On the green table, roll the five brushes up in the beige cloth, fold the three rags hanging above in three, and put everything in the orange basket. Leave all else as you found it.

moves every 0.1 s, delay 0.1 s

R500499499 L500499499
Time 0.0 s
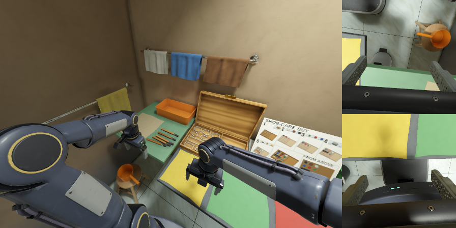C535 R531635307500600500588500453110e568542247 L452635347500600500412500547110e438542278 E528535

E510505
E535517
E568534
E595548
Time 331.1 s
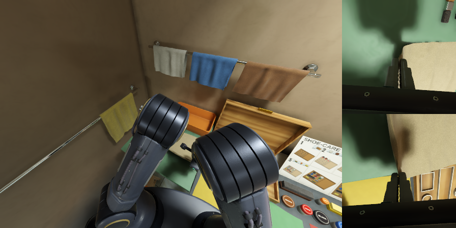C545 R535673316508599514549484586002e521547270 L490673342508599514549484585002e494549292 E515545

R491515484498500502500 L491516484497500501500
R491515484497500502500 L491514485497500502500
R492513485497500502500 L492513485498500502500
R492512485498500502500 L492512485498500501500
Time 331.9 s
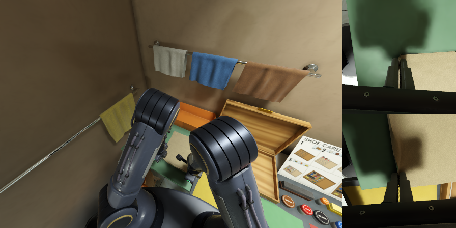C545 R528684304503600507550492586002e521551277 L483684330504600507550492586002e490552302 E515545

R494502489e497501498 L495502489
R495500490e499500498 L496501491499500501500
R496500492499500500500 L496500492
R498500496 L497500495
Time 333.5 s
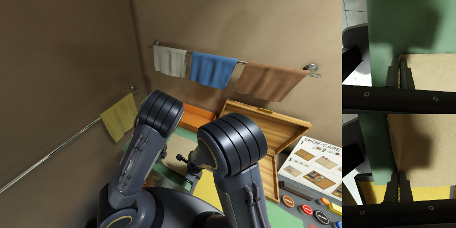C545 R525682300495600493549508587002e525550279 L481682326496600493550508586002e493552300 E515545

R500496500486500508500 L500496500486500508500e520516504
R500498499486500508500 L499498499486500508500e515516511
R500500498486500508500 L499499498486500509500
R499499498486500508500 L499499498486500509500
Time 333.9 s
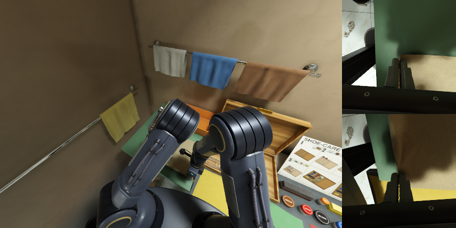C545 R525681300484595473547531582002e533552286 L480681326484595473547531582002e503559300 E515545

R499499498486500509500 L499499498485500508500
R499499498486500509500 L499499498485500508500
R500499499485500508500 L500499498486500508500
R500500499487500507500 L500501499488500507500
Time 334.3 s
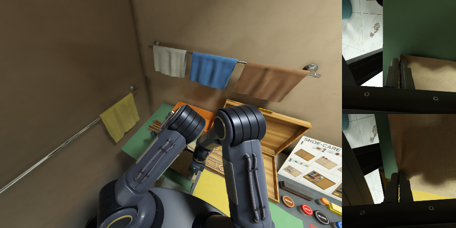C545 R525681300472584454542554573002e540558296 L480681326473584454542554573002e509569306 E515545

R501504500491500505500 L501504500491500505500
R501506501495500503500 L501506501494500503500
R501507502496500503500 L501507502496500502500
R501507503497500502500 L502507503497500501500
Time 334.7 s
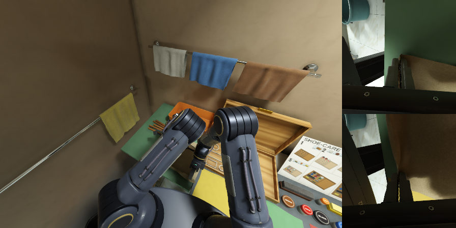C545 R525683300467576444538565566002e543565303 L481683326467576444538565566002e512577310 E515545

R502505503 L503505504
R503503504e497506503 L502503504e504509502
R503502504 L502501504e506509499
R503502504 L503502504e505508499
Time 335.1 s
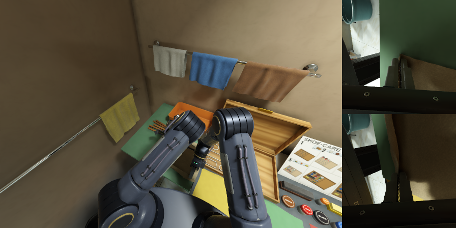C545 R526685302466574442537567564002e544569306 L482684328467574442537567564002e514581313 E515545

hold
L501502501501500500500
hold
hold
R500502500501500500510 L500501500501500500510
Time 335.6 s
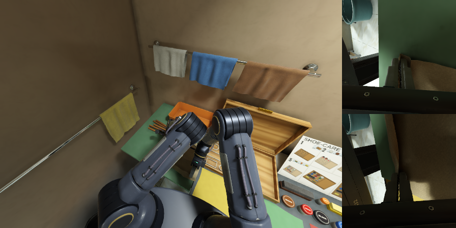C545 R527684303466574442537568564002e544569307 L482684329466574442537567564002e515583313 E515545

hold
R500501500
hold
L500504500501500499500
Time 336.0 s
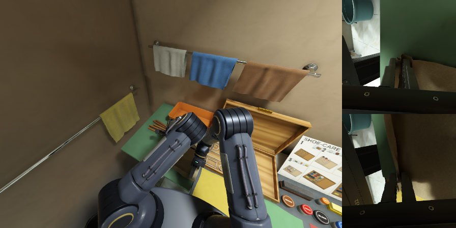C545 R527684303465573442536568564010e544569307 L482684329466574442537568564011e515583313 E515545

R501504501
R501502502502500498505 L501501501502500498504
R503497504505500497500 L502496504505500497500
R505491507507500496504 L503491507506500497504
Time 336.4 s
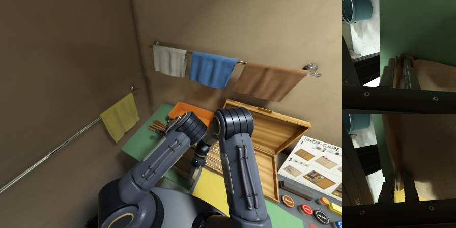C545 R527683304466574442537567564014e544569306 L483683330467575442537566565014e515582312 E515545

R506484509507500496500 L505483509507500496500e502487487
R507482512507500496500 L506481512508500495508e506490484
R510484515510500495500 L504484516510500494500e505492486
R514486520512500493500 L501486522511500494508e501492491
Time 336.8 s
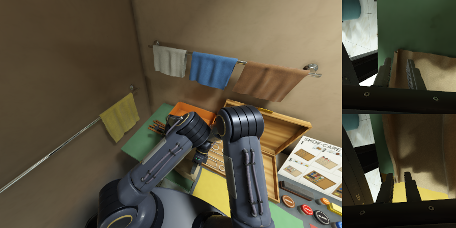C545 R530677308471582451540557571018e543562300 L485677334472582451541557571026e515577307 E515545

R517487524512500492500 L498487527512500493500e494489497
R519489527512500492503 L495488531513500493508
R521490530513500493500 L492489534513500493500
R521491529513500493504 L491491534512500493508
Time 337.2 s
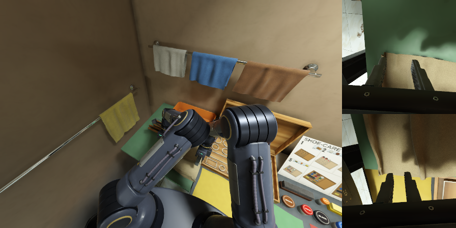C545 R538672319480592466546539580018e542555293 L484672347481592467546539580042e513572305 E515545

R520493528512500493500 L490494533512500493500
R518496527511500493500e494499498 L490496532512500493505
R516498524509500494500 L490498531510500495500
R513500522508500496500 L490499529507500496505
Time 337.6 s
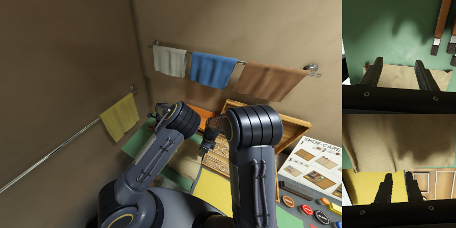C545 R546670331489598482549521585022e542553291 L479670361490598482549520585055e506568309 E515545

R513500521507500496500 L490501528506500496500
R512500520506500496500 L489501528507500497505
R511500519506500497500 L488502527507500497500
R512500518507500497500 L487503528507500496505
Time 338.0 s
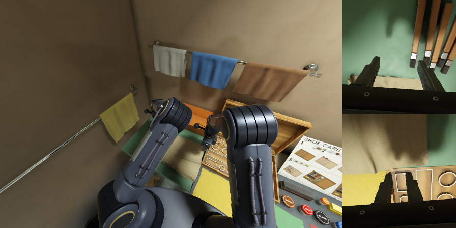C545 R551670340495600492549510586022e542555292 L475670373495600492550510586065e501569315 E515545

R511499517506500496500 L486505528506500496500
R508499515505500496500 L488504524506500497500
R504499508503500498500 L493502512
hold
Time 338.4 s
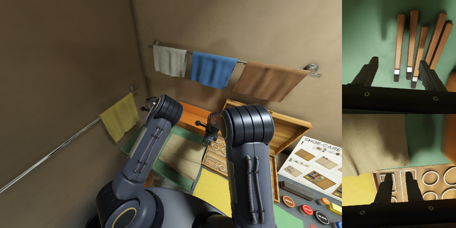C545 R555670347499600500550501587022e542556293 L470672384500600500550500587070e495571322 E515545

hold
hold
R498509502500499500500e496507508 L496505507
R496517505500498500500e496513513 L491511515500500500497
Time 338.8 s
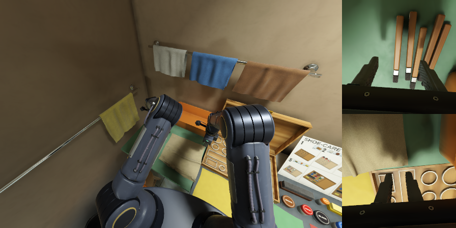C545 R555670348499600500550500587022e542556294 L470672384500600500550500587070e494571322 E515545

R496520506500498500500e498515514 L489514517
R497517505501498500500e499513512 L491512514
R498515503501498500500 L493509510
R498514501500498500500 L495508507
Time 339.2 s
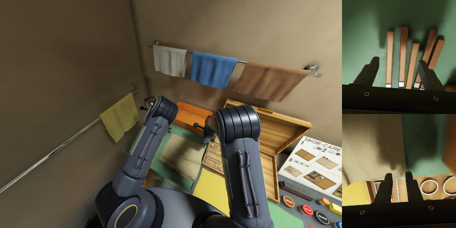C545 R554678350500600500547500588022e540561298 L466678391500600500550500587067e491577328 E515545

R499513500500498500500 L496509504
R500511500 L497508501
R500509500 L498506500
R500508499 L499505500
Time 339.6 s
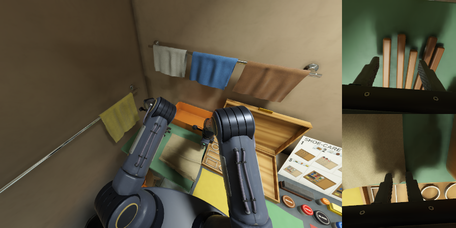C545 R554684351500600500545500589022e541564301 L464681393500600500550500587067e490581331 E515545

L499504500
R500501499
hold
hold
R500500499 L500502499
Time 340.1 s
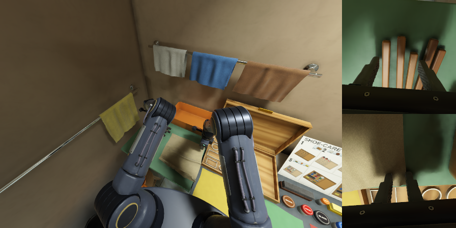C545 R553686351500600500545500589022e541566303 L464683393500600500550500587067e489582332 E515545

R500502498 L500505498
R499503498 L500507498
R499503498 L501508497
L506509494
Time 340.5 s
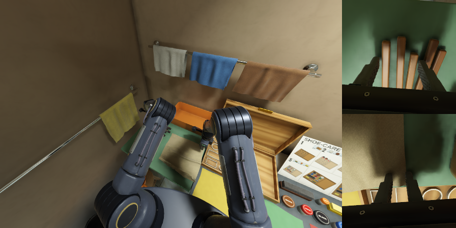C545 R553686351500600501545500589022e541566303 L464684394500600501550499587067e489582333 E515545

L512508491
L518508487
L520508486
L519508486
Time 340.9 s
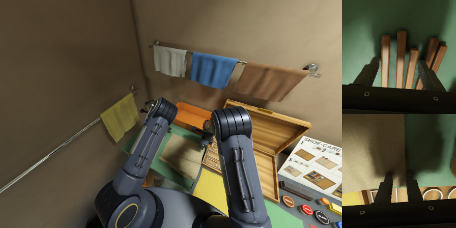C545 R553686351500600500545500589022e541566304 L467684392501600503549497587067e492581331 E515545

R500503499500500501497 L518508486496501501497
L513508488
hold
hold
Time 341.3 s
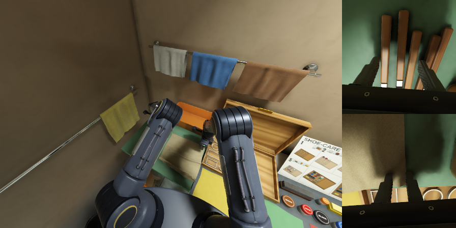C545 R553686351499600500545500589022e541566304 L473684389501600504549496587067e496580328 E515545

hold
L503508494496502501497
hold
hold
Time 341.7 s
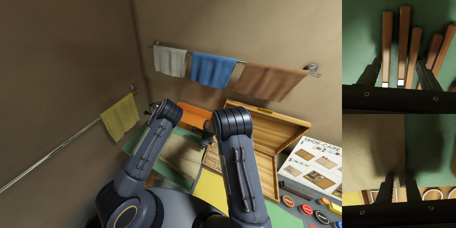C545 R553686351499600500545500589019e541566304 L473686388501600502549498587061e496581328 E515545

hold
L500498499
hold
hold
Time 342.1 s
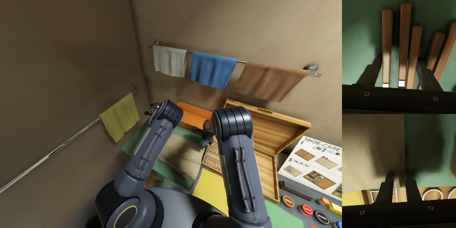C545 R553686351499600500545500589019e541566303 L473686388500600500550500587061e496581328 E515545

R500503498500500500497 L500499499500500500497
hold
L501499499
hold
L501500499500500500496
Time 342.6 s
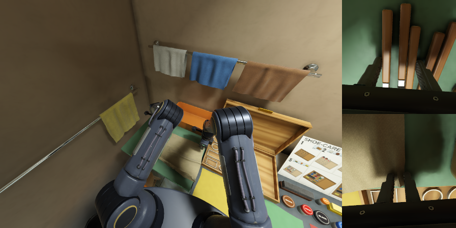C545 R553686351499600500545500589016e541566303 L473686388500600500550500587058e496581328 E515545

L500500499
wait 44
R500503498500500500497 L500499499500500500497
hold
hold
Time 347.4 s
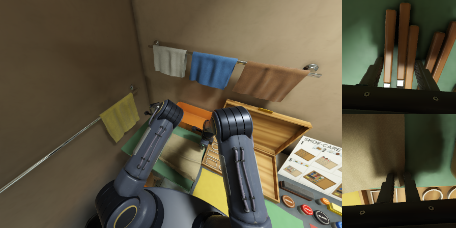C545 R553686351499600500545500589016e541566303 L473686387500600500550500587054e496581328 E515545

L501499499
R501503498500500500497 L501499499501500500496
hold
hold
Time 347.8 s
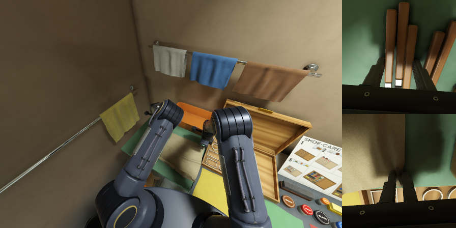C545 R553686350499600500545500589011e541566303 L474686387500600500550500587048e496581328 E515545

hold
R500503499500500500497 L500500499500500500496
R500503499500500500507
hold
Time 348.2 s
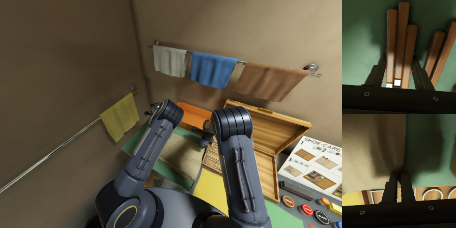C545 R553686351499600500545500589006e541566303 L474686387500600500550500587044e496581328 E515545

L500499499
R500503498500500500497 L500499499500500500497
R500503498500500500497
hold
hold
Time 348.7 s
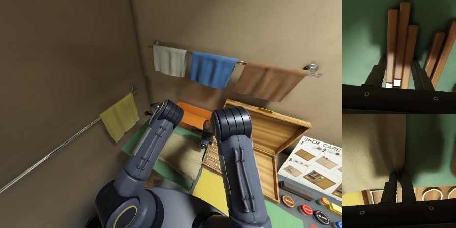C545 R553686351500600500545500589007e541566303 L474686387500600500550500587043e496581328 E515545

R500503498500500500506
hold
R500503498500500501497 L500499499500500500497
hold
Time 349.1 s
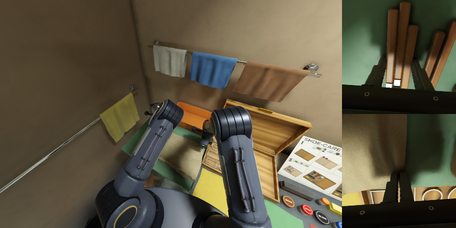C545 R553686351500600500545500589003e541566303 L474686387500600500550500587043e496581328 E515545

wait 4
R500503498500500500506
hold
hold
hold
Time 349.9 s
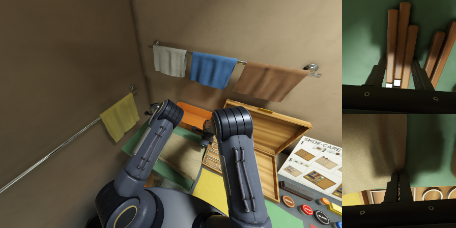C545 R553686351499600501545500589001e541566303 L474686387500600500550500587043e496581328 E515545

hold
hold
hold
hold
hold
L500499499500500500497
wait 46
L501494499
L501490498
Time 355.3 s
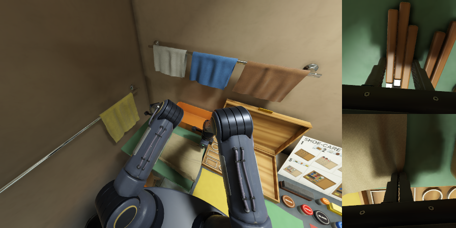C545 R553686351499600501545500589002e541566303 L474686387500600500550500587043e496581328 E515545

L501488496
L502489495
L505491492500499500500
L509492489500498500500
